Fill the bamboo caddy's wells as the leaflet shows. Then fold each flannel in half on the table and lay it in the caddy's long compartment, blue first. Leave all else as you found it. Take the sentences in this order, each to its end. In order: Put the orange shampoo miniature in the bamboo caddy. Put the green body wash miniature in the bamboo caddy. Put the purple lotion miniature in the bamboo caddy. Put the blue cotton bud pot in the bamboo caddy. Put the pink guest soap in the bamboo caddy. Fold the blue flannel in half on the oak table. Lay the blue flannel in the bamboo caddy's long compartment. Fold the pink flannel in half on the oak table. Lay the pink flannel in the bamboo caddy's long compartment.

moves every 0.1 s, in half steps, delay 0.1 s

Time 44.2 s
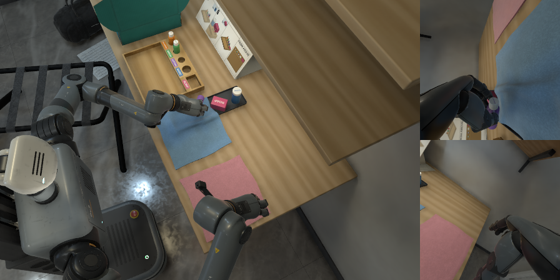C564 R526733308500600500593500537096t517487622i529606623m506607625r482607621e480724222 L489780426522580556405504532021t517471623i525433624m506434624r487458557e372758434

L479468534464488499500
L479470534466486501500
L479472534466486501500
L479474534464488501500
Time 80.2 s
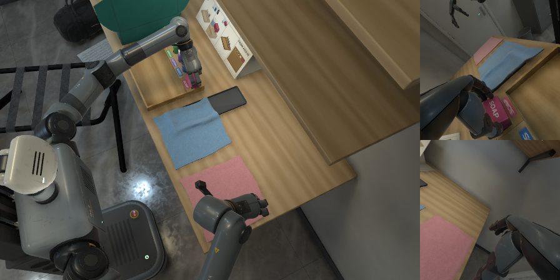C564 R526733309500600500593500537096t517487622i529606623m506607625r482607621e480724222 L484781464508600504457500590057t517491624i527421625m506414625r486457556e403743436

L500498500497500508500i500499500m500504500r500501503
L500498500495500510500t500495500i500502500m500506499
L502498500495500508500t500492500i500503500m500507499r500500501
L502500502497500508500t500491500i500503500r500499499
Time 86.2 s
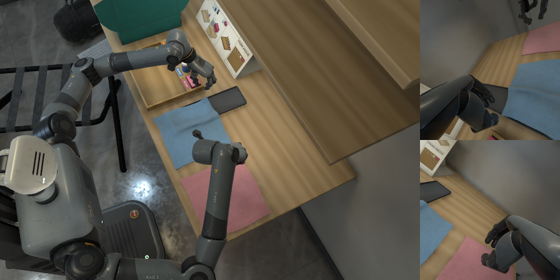C564 R522765365500600499591501541022t517527623i525565624m506566624r487540566e494737269 L496771444498600497401498516023t517473624i525433625m506433625r487460566e388743439

R496540568 L510512475502464500500e492504499
R496540568502498498500 L510514475502462498500
R494540570500498498500 L510516479504462498500
R494538570e482516565 L507520485502462498500
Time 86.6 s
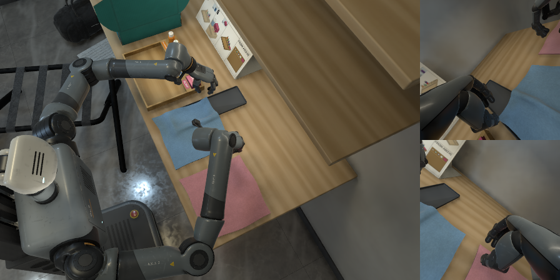C564 R521774380500600500591500543025t517526624i525567624m506567624r487540567e492739282 L499774439499600498401499488024t517473624i525433625m506433625r487460566e387745439

R496536564502498500500e481516559 L505526490502464500500
R497532556502498500500 L503532494502466500500
R498524544 L500528496502474498500
R497516530 L498522498502480500500
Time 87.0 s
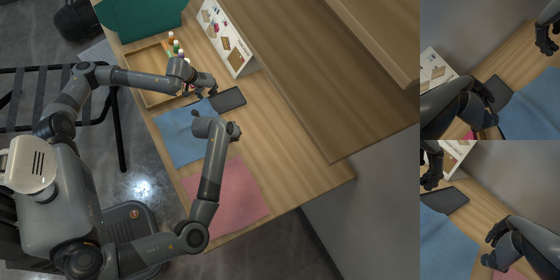C564 R520782394499600499590501544025t517526624i525567624m506567624r487540567e488740294 L500780437500600499407500462024t517473624i525433625m506433625r487460566e388749437

R499508516 L500510500
R500502504 L500502500
hold
hold
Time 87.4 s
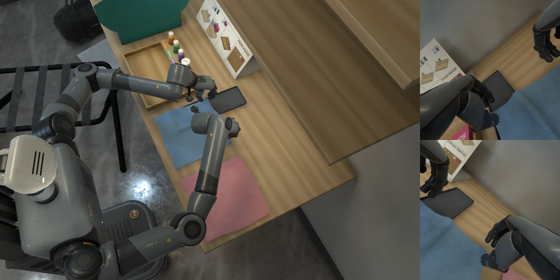C564 R519784397500600500590500544025t517526624i525567624m506567624r487540567e487740296 L500782437500600500410500456024t517473624i525433625m506433625r487460566e389750437

L500500498
R504500496 L504500496 B500500501
R507500495 L506500497 B499500504
R507500495 L508500497 B498500507
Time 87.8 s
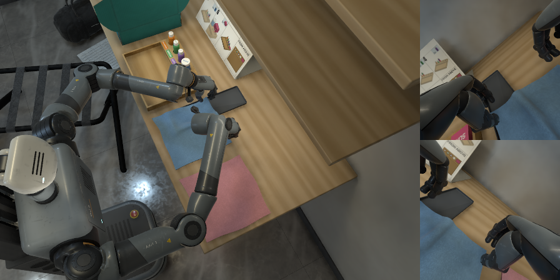C564 R520784396500600500590500544025t517526624i525567624m506567624r487540567e488740296 L500782437500600500410500456024t517473624i525433625m506433625r487460566e389750437

R507498495500502500500 L511500495500502500500 B498500511
R511498493 L515500493 B497500513
R515500488500504500500 L521500490500504500500 B496500516
R520500480500504500500 L526500483500506500500 B496500517
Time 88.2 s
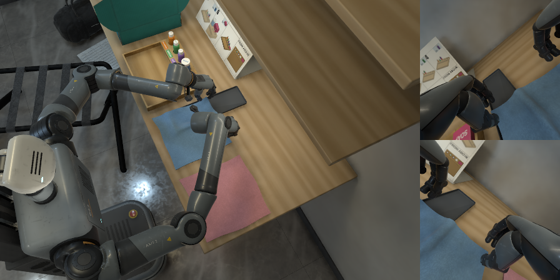C564 R518784399500600500589500545025t517526624i525567624m506567624r487540567e487740298 L498783439500600500411500455024t517473624i525433625m506433625r487460566e387751436

R525498475500506500500 L533498478500506500500 B496500519
R528500472500506500500 L538498475500506498500 B495500520
R531502470500508500500 L541500474500506498500 B494500521
R532500467500508500500 L543500473500508500500 B494500522
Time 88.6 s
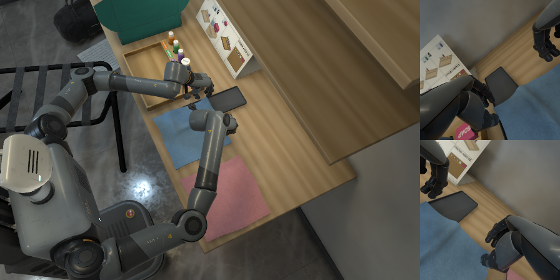C564 R517784401500600500588500547025t517526624i525567624m506567624r487540567e488740299 L496783441500600500411500454024t517473624i525433625m506433625r487460566e385752434

R533498466500508500500 L546498470500508500500 B495500523
R536500465500508500500e509506475 L548500467500508500500 B495500523
R537500463500508500500e510506474 L548500468500510500500 B494500523
R538500462500508500500e511504472 L549498467500510498500 B494500522
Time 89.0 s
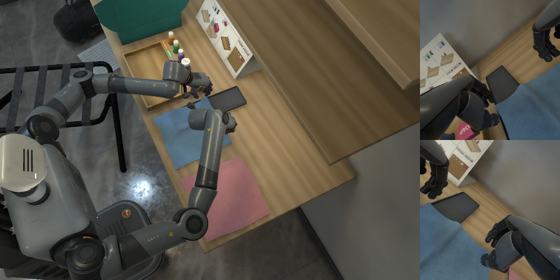C564 R516784402500600500588500547025t517526624i525567624m506567624r487540567e489741300 L495783442499600500412499453024t517473624i525433625m506433625r487460566e385753430

R537496462500510500500e511500476 L548498467501508498500 B495500521
R536498462500510500500e510502474 L549500468500508500500 B495500520
R534502464498508499500 L547502470500508500500 B495500519
R532502464498508499500 L541500471500508500500 B496500517
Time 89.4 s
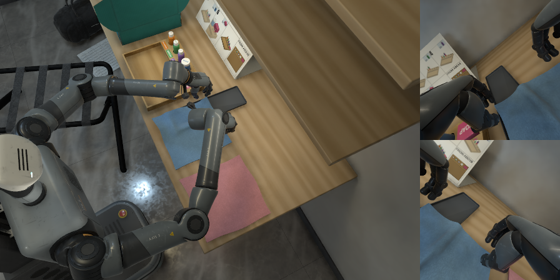C564 R516784402500600500588500547025t517526624i525567624m506567624r487540567e490741300 L495783442500600500412500453024t517473624i525433625m506433625r487460566e385752426

R528498467500506500500 L539498471500508500500 B496500516
R525498471500506500500 L536498474501506498500 B497500513
R523500472500506500500 L532500475501506498500 B497500510
R520500475500506500500 L527500478500506500500 B498500507
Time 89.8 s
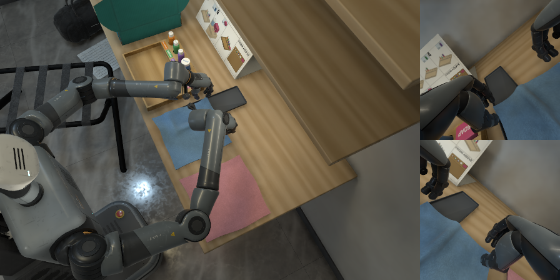C564 R517783400500600500589500546025t517526624i525567624m506567624r487540567e491741298 L496782441500600500411500454024t517473624i525433625m506433625r487460566e386752423

R516500480500504500500 L522500483500504500500 B499500505
R513500483500504500500 L516500487
R509500488 L511500489500502500500
R505500491 L507498492
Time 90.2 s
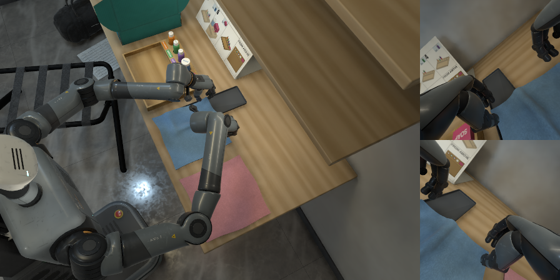C564 R519784398500600500590500544025t517526624i525567624m506567624r487540567e492741296 L499783438500600500411500455024t517473624i525433625m506433625r487460566e389751422

R503500493 L507498494500502500500
hold
R501500498500502500500
hold
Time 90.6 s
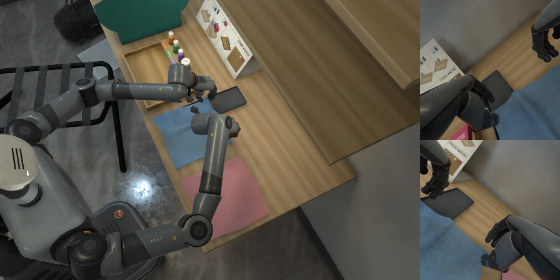C564 R519784397500600500590500544025t517526624i525567624m506567624r487540567e492741296 L500782437500600500410500456024t517473624i525433625m506433625r487460566e390751421

L498500499
hold
hold
R499514502 L498510499
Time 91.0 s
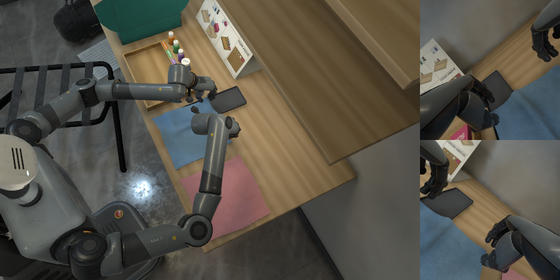C564 R519784397500600500590500543025t517526624i525567624m506567624r487540567e492741296 L500782437500600500410500456024t517473624i525433625m506433625r487460566e390751421

R496530505 L496522500
R495544507 L496532500
R496546505 L496536500
R497542503 L498534499
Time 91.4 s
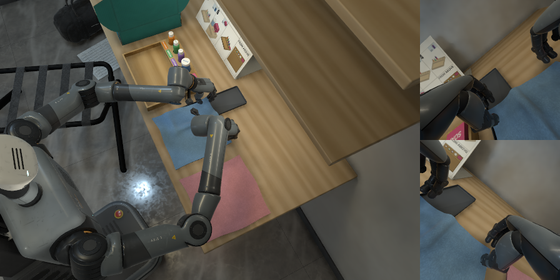C564 R519791398500600500590500543025t517526624i525567624m506567624r487540567e491744297 L499787437500600500410500456024t517473624i525433625m506433625r487460566e388754421

R500528500 L498526499
R500516500 L500514500
Rt500501500
Rm500500501
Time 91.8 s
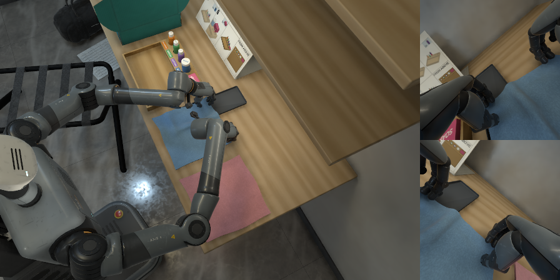C564 R519794398500600501590500543025t516526624i525567624m506567624r487540567e491745297 L499792437500600500410500456024t517473624i525433625m506433625r487460566e388755420

hold
hold
Rt501501500
L501502503
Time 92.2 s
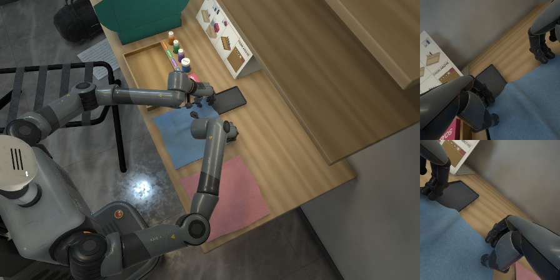C564 R519794398500600500590500543025t516526624i525567624m506567625r487540567e491745297 L499792437500600500410500456024t517473624i525433625m506433625r487460566e388755420

Ri500501501 L502504505
Rt501502500
Rt501502499m500501500
hold
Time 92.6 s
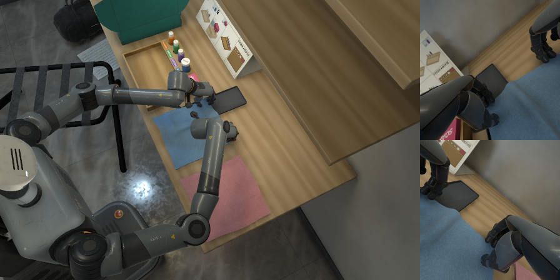C564 R519794398500600500590500544025t516526624i525567625m506567625r487540567e491745297 L499792438500600500410500456024t517473624i525433625m506433625r487460566e388755420

hold
Rt501501500m500501501
R501512498 L502504501
R501508498 L502508501
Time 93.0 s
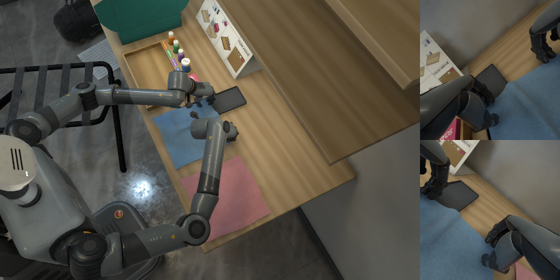C564 R519794398501600501590499543023t517527623i525566625m506567624r487540567e491745297 L499792438500600500410500456024t517473624i525433625m506433625r487460566e388755420

R500506500
Ri500502500 L501506503
hold
L500504500
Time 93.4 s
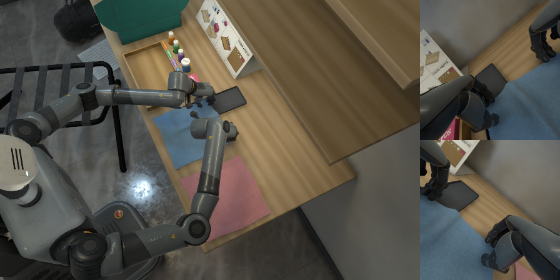C564 R519794398500600500590499543023t517527623i525567625m506567625r487540567e491745297 L499793438500600500410500456024t517474624i525433625m506433624r487460566e388756420

Rt501500501
hold
L502506501
Rt501499500m500502500 L502510501i500499500
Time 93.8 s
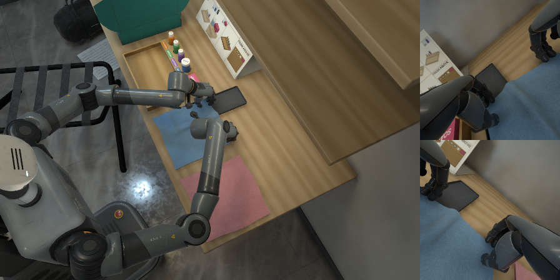C564 R519794398500600500590499544023t517528624i525567625m506567625r487540567e491745297 L499793438500600500410500456024t517473624i525433625m506433624r487460566e388756420

L500510500
Ri500501500
hold
Rt500498500m500501501
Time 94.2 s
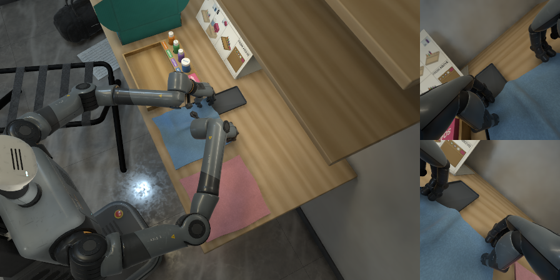C564 R518794398500600500590500544024t517527624i525567625m506568624r487540567e491745297 L499793438500600500410500456024t517473624i525433624m506433624r487460566e388756420

Lt499501499
Rt500504500i500496500m500496500 Lt500495500i500504500m500505500
Rm500495500 L501508503
Ri500495500m500495500 Lt500496500i500504500
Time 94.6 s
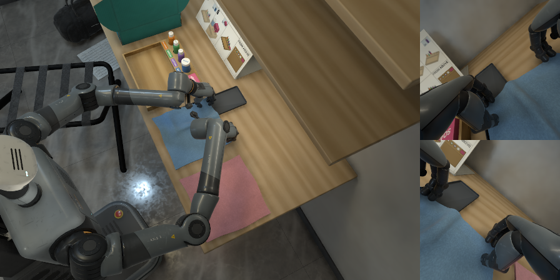C564 R518794398500600500590500544020t517529624i525565625m506565624r487540567e491745297 L499793438500600500410500456021t517472624i525434625m506435625r487460566e388756420

R501506498t500504500i500495500m500495500 Lt500494500i499505500m500505500
Rt500504500i500495500m500495500 Lt500494500i499506500m500505500
Rt500504500i500495500m500495500 Lt500494500i499507500m500506500
Rt500505500i499495500m500495500 Lt500492499i499508499m500506499
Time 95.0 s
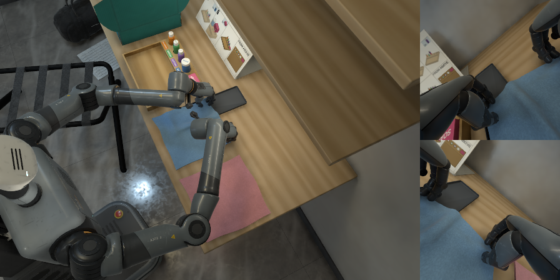C564 R518794398500600500590500544012t517532624i525560625m506560625r487540567e491745297 L499793438500600500410500456015t517469624i525436626m506439625r487460566e388756420

Rt500505500i499494500m500495500 Lt500492499i500504499m500506499
Rt500506500i499494500m500495500 Lt500493499m500506499
Rt500506500i499493500m500495500 Lt500494500m500505500
Rt500506500i499493499m500495500 Lt501494500m500505500
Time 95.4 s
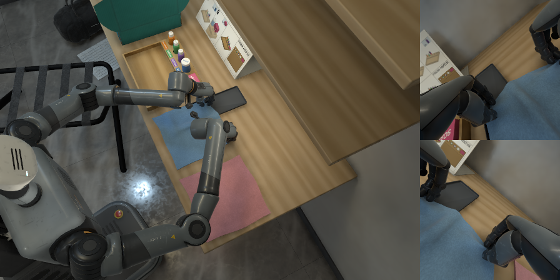C564 R518794398500600500590500544002t517536624i524555626m506554625r487540567e491745297 L499793438500600500410500456005t516463624i525438625m506444625r487460566e388756420

Rt500504499i499493498m500494499 Lt501493499m500506499
Rt501507498m500496498 Lt501493498i500505499m500504498
Rt501516495i499491497m500493496r500500498 Lt502486495i499509498m500508496r500500498
Rt502523492i499488496m500490495r500500497 Lt502480492i499511496m500511494r500500497
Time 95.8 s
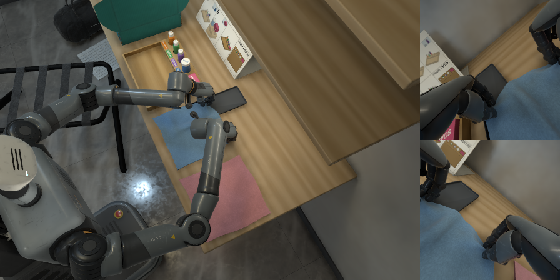C564 R519794398500600500590500544000t517536625i524552625m506552625r487540567e491745297 L499793438500600500410500456001t517460624i525441625m506445626r487460566e388756420

Rt503525491i499486495m500489494 Lt502478491i499511496m500512494
Rr500500497 Lr500500497
Rr500500497 Lt502480492r500500497
R500498496t503525490m500489494 L496496500
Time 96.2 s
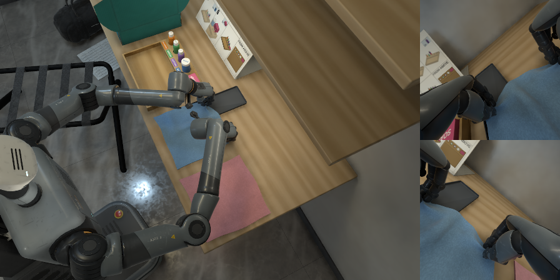C564 R518794398500600500590500544000t516537625i524551625m506552625r487540563e491745297 L499793438500600500410500456000t517458624i524443624m506445625r487460563e388756420

R494478487r500500497 L489476500r500500497
R487454478 L479454498
R476436473r500501497e511482476 L469434492r500499497
R460432470e510484474 L455430484
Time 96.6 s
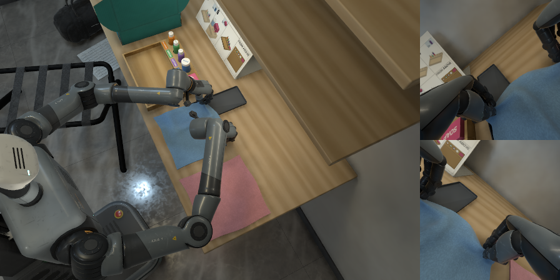C564 R517787395500600500590500543000t516537625i524551625m506552625r487540559e493742292 L496787437500600500410500456000t517458624i524444624m506446625r487460559e384754423

R445438470r500501498e509484476 L444436478r500499498
R433450468r500501498e509486478 L434450472500500500500r500499499e444492523
R424468464r500501499e506492479 L423470466r500499499e434498520
R420490463r500501499e504502480 L420490463r500499499e428506513
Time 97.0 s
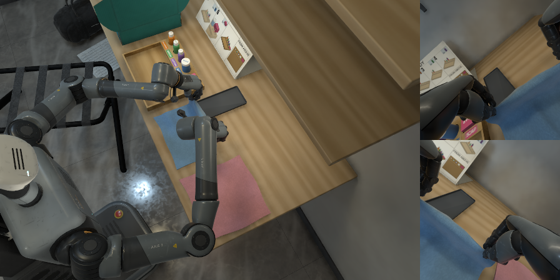C564 R504775387500600501590499544000t516537625i524551625m506552625r487542557e495739287 L483774432500600500410501456000t517458624i524444624m506446625r487458557e372753427

R420512463e500510483 L422510463
R428528465e498518484 L429528468
R436538471 L437538474
R446546475 L447544477
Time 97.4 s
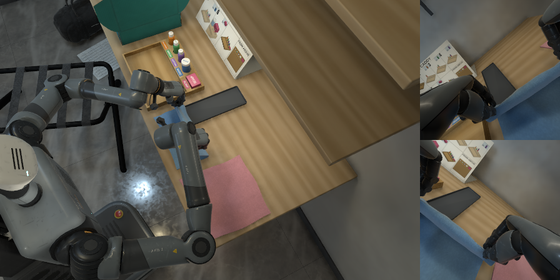C564 R488778379500600501590499543000t516537625i524551625m506552625r486543556e494743283 L466777424500600500410500457000t517458624i524444624m506446625r486457556e357756428

R455548478 L454546480500498500500
R462544483 L462544481
R469538486 L469540486
R478528489 L478530489
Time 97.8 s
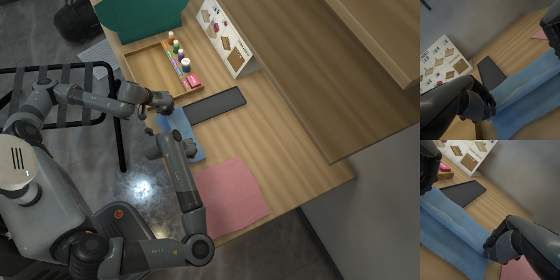C564 R478788375500600500590500543000t516537625i524551625m506552625r486543556e493747282 L457787419501600500410501456000t517458624i524444624m506446625r486457556e347759425

hold
R499504497 L498502499
hold
hold
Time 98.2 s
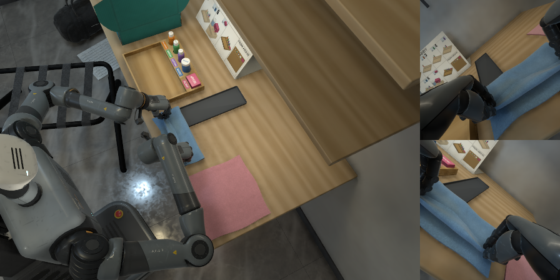C564 R476791374500600500590500543000t516537625i524551625m506552625r486543556e493748282 L455790418500600500410500456000t517458624i524444624m506446625r486457556e345759425

hold
hold
L498500499
R500500500
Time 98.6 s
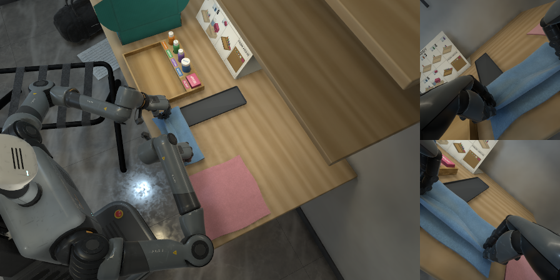C564 R476791374500600500590500543000t516537625i524551625m506552625r486543556e493748282 L455790418500600500410500456000t517458624i524444624m506446625r486457556e345759425

hold
hold
R504500501 L502498501t502481492i499509497
R506498502t502516494i500497499m500497497r500499502 L506496502t501490495i500503498m500504496r500501502
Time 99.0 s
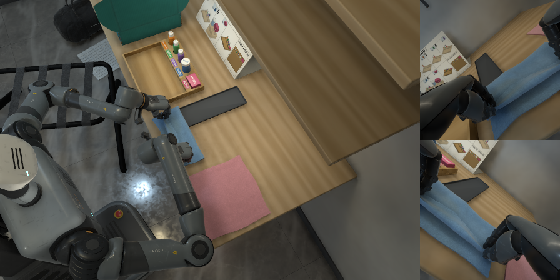C564 R476791374500600500590500543000t516537625i524551625m506552625r486543556e493747282 L455790418500600500410500456000t517458624i524444624m506446625r486457556e346759425

R507498503t501499498i501509501m500510499r500499505 L507496503t500506499i501493500m500492499r500501505
R507498503t500486499i502517500m500514499r500498509 L507498503t500518500i501486500m500486499r500502509
R506500502t501484499i502516499m500517500r500499508 L506498502t500521501i501486501m500483501r500501508
R502502501i502516498m500512501 Lm500489501
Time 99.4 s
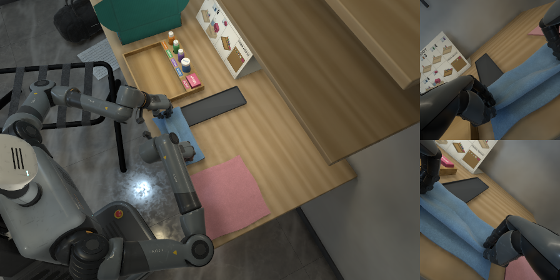C564 R478791375500600500590500543020t517528623i525563626m506565624r487540564e493747282 L456789419500600500410500456022t517472623i525432624m506434624r487460564e347759425

R487504495t500495500i501509499r500500502e502496501 L487502495t500506500i500497500r500500502
R471504487i500504500e506484502 L471504487m500499500
R460500482e506484502 L460504482
R462492483e506478507 L462500483
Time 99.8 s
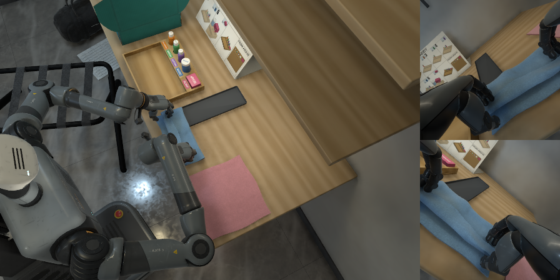C564 R474791373500600500590500544033t517522623i526572625m506571625r487540566e494745282 L452789417500600500410500456032t517478623i526429625m506429625r487459566e342759425

R486474492e508464507 L486478492
R517458507 L516456504
R553468525 L557464518
R580492537 L587492530
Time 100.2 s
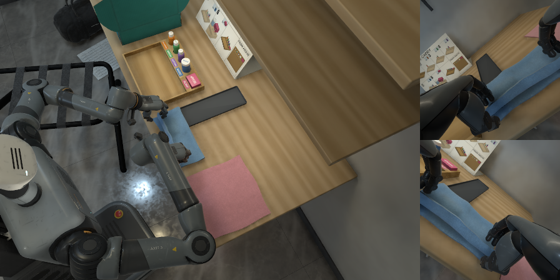C564 R473785373500600500590500544033t517522624i526572625m506571625r487540566e495738283 L452784416501600500410500456032t517478623i526429624m506429625r487460566e346757426

R589508541 L595508533
R581516536 L583516530500502500500
R549526523 L553526518
R520534510 L523538507
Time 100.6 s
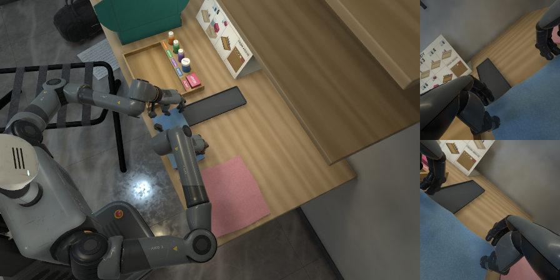C564 R491788381499600499590501543033t517522623i526572625m506571625r487540566e495738284 L470786423499600500410499457032t517478623i526429624m506429625r487459566e362759426

R506536502 L506540502
R500532500 L499536502
R500522500e497516497 L499524502
hold
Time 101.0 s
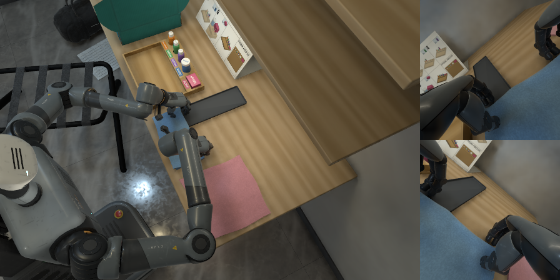C564 R492794382500600500590500544033t516522623i526572625m506571625r487540566e495741284 L472793424500600500410500457032t517478623i526429624m506429625r487459566e362762424

Lt499500500
hold
hold
hold
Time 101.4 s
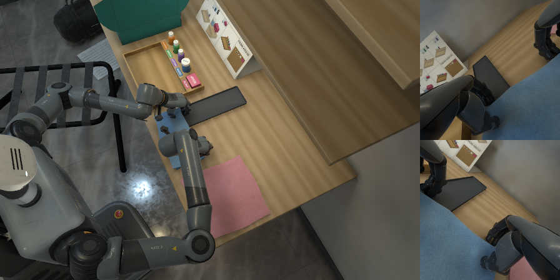C564 R492794382500600500590500544032t516523623i526572625m506571625r487540566e495741284 L472793424500600500410500457032t517477623i526429624m506429625r487460566e362762424

R500506500t501503500i500497500m500497500 Lt500498500i500502500m500503500
Rt501505500i500495500m500495500 Lt500496500i500504500m500505500
Ri500495500m500495500 L500506500i500504500m500505500
Ri500495500m500495500 Li500504500m500505500
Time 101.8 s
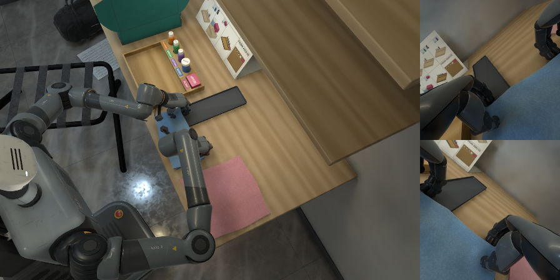C564 R492794382500600500590500544028t516524623i525568625m506568625r487540566e495741284 L472793424500600500410500456028t517477623i525432624m506432625r487459566e362762424

R503506499t501504500i500495500m500495500 Lt500496500i500504500m500505500
Rt501504500i500495500m500495500 Lt500496500i500504500m500505500
Rt500505500i499495500m500495500 Lt500495500i500504500m500505500
Rt500505500i499494500m500495500 Lt500494500i500504500m500505500
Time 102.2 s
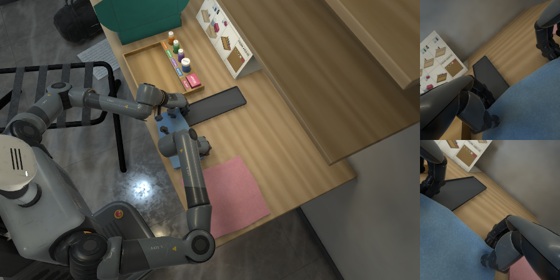C564 R492794381500600500590500544020t517526624i525562625m506562625r487540566e495741284 L472793423500600500410500457022t516475624i525436625m506438625r487460566e362762424

Rt500506500i499494500m500494500 Lt500497500i500505500m500505500
Rt500506500i499494500m500494500 Lt500499500i500505500m500505500
Rt500507500i499494500m500494500 Li500505500m500506500
Rt500508499i499493499m500494499 Li500505500m500506500
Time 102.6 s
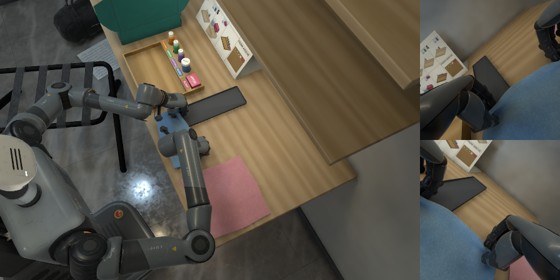C564 R492794382500600500590500544010t516530624i524556625m506555625r487540566e495741284 L472793423500600500410500457015t516475624i524442625m506444625r487459566e362762424

Rt501502499i499493499m500493499 L501508503i500505500m500506500
Rt501505499i500497499m500498499 Li499506500m500506499
Rt502513497i500495498m500495497r500500499 Li499506500m500505499
Rt502521494i499492496m500493495r500500497 Lt501495499m500503499
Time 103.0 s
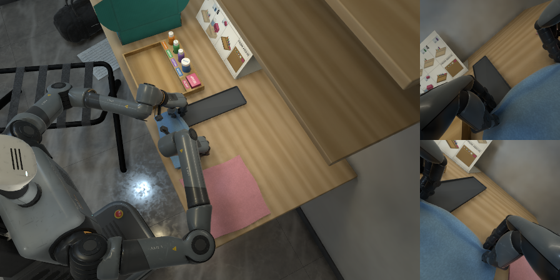C564 R492794382500600500590500544004t516531624i524551625m506552625r487540566e495741284 L472793424500600500410500457010t516475624i524448625m506450625r487460566e362762424

Rt503524492i499490496m500491495 Lt501487497i500505498m500505497r500500499
Rt503523492r500500497 Lt502479495i499506497m500509495r500500497
Rm500490495r500500497 Lt502475493i499507497m500511494
Ri499489496 Lr500500497
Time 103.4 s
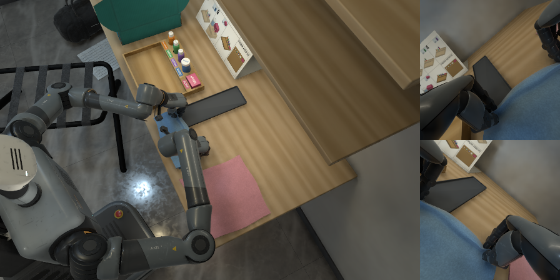C564 R492794382500600500590500544002t516533624i524551625m506552625r487541563e495741284 L472793424500600500410500457002t516472624i523454623m506453624r487459565e362762424

Rr500500497 Lt502476493i499507497r500500497
Rt503523492
Rm500490495r500501497 Lr500500497
R501494498 L499494502t502476493i499508497
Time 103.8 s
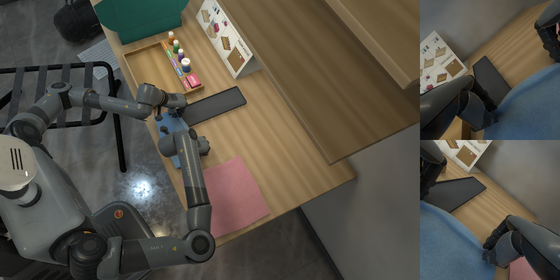C564 R492794382500600500590500544002t516533624i524550625m506552625r487541560e495741284 L472793424500600500410500457001t516471624i523454623m506453624r487459561e362762424

R499474497r500501498 L497476501r500499497
R497452497r500501498 L496454500i499509496
R493434497 L493438497r500499498e503472514
R491436496r500501499 L491440495t502477492r500499498
